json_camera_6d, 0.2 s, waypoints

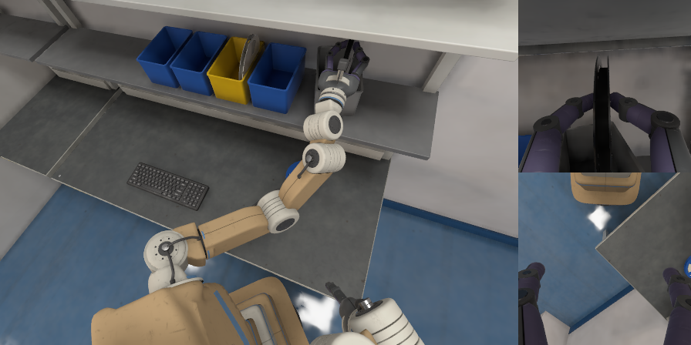R 184 309 510, 12 46 88, -38 -80 47, 126, tips 0 -74 146, 0 74 147. L 230 -316 618, 36 -90 24, 92 30 -26, 7, tips 0 11 145, 0 -13 146. Camera 1105, -12 -46 -88
{"right": {"position": [0.184, 0.309, 0.510], "rotation": [-0.917, 0.391, -0.083, -0.383, -0.797, 0.467], "gripper": 0.126, "thumb": [0.000, -0.074, 0.146], "index": [0.000, 0.074, 0.147]}, "left": {"position": [0.230, -0.316, 0.618], "rotation": [-0.163, -0.310, -0.937, 0.919, 0.298, -0.259], "gripper": 0.007, "thumb": [0.000, 0.011, 0.145], "index": [0.000, -0.013, 0.146]}}

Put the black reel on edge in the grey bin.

{"right": {"position": [0.184, 0.309, 0.511], "rotation": [-0.917, 0.391, -0.083, -0.383, -0.798, 0.466], "gripper": 0.126, "thumb": [0.000, -0.074, 0.146], "index": [0.000, 0.074, 0.147]}, "left": {"position": [0.243, -0.323, 0.648], "rotation": [-0.155, -0.334, -0.930, 0.925, 0.282, -0.255], "gripper": 0.000, "thumb": [0.000, -0.016, 0.129], "index": [0.000, 0.028, 0.119]}}
